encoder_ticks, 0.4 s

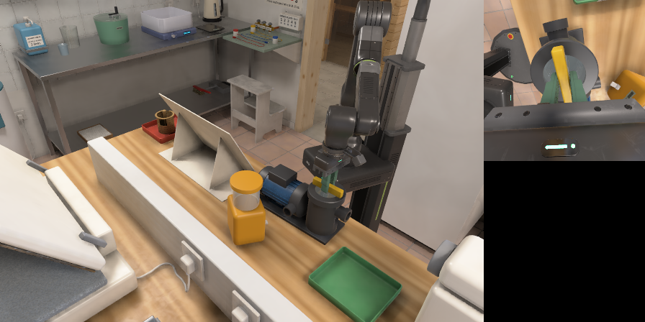R joints -56 24 89 0 66 128, 362 330 171, 0 0 -100, 95 31 0, 17. Torso joints 472. Base. Camera 918 1028 854, -30 -76 -57, -93 37 0
1412,2325,3063,2049,2804,3501,17,472,0,0,2048

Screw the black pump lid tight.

1412,2325,3062,2049,2805,3518,55,472,0,0,2048
